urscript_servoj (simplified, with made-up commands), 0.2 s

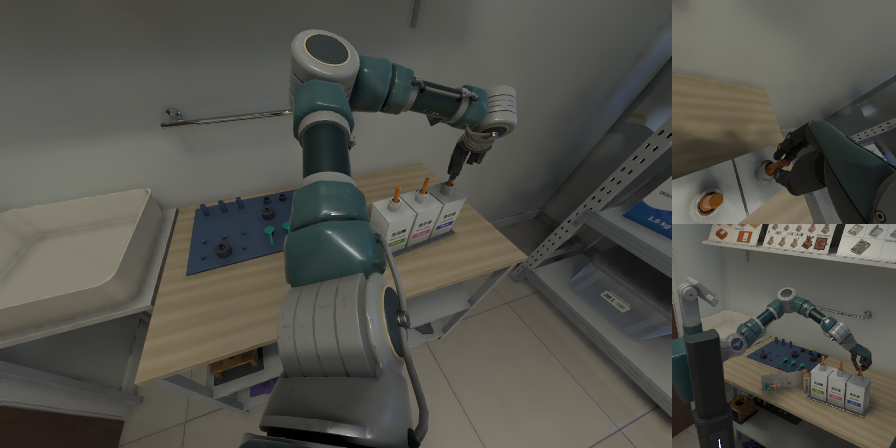R joints 150 62 43 99 -74 -60 -74, -212 -659 222, -2 -3 -100, -36 -93 4, 8, tips 14 35 124, 25 57 125, 6 58 125, -10 43 56, -22 42 51. Torso joints 601. Base. Head -84 45. Camera 58 -87 565, 7 -70 -71, -99 -10 0
servoj([2.6206, 1.0787, 0.7470, 1.7355, -1.3001, -1.0552, -1.2835])
rq_move(235)
set_thumb([0.014, 0.035, 0.124])
set_index([0.025, 0.057, 0.125])
set_middle([0.006, 0.058, 0.125])
set_ring([-0.010, 0.043, 0.056])
set_little([-0.022, 0.042, 0.051])
set_torso([0.601])
set_base([0.000, 0.000, 0.0000])
set_head([-1.4668, 0.7854])

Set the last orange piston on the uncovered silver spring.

servoj([2.6080, 1.0487, 0.7209, 1.7386, -1.3370, -1.0936, -1.2665])
rq_move(186)
set_thumb([0.015, 0.024, 0.124])
set_index([0.024, 0.069, 0.125])
set_middle([0.006, 0.069, 0.125])
set_ring([-0.010, 0.042, 0.059])
set_little([-0.022, 0.041, 0.054])
set_base([0.000, 0.000, -0.0001])
